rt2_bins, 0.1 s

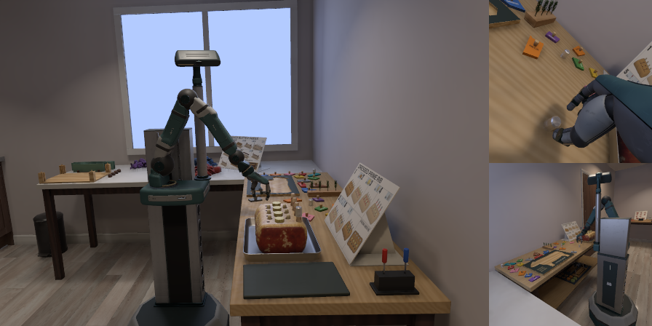R 69 478 70, 0 0 -100, 5 100 0, 25, tips 15 19 125, 15 74 126, 7 44 74. Base. Camera 1718 474 559, -98 -4 -19, -4 100 -3

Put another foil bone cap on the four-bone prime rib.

0 128 129 120 128 128 128 189 128 128 128 128 128 128 128 128 128 128 128 128
